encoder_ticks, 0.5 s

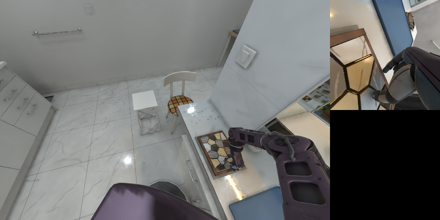R joints 73 21 -141 54 118 -79 148, 396 -246 42, -30 23 -92, -63 -77 2, 25, tips 11 13 104, 12 64 105, 5 37 55, -8 36 48, -18 34 44. Torso joints 863. Base. Camera 120 28 727, 56 25 -79, 41 -91 0
2877,2287,449,2664,3386,1152,3735,25,11,13,104,12,64,105,5,37,55,-8,36,48,-18,34,44,863,0,0,2048

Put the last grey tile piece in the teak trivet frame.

2978,2324,429,2828,3349,1156,3793,52,13,-8,104,12,85,105,5,37,60,-8,35,52,-18,33,47,863,0,0,2048
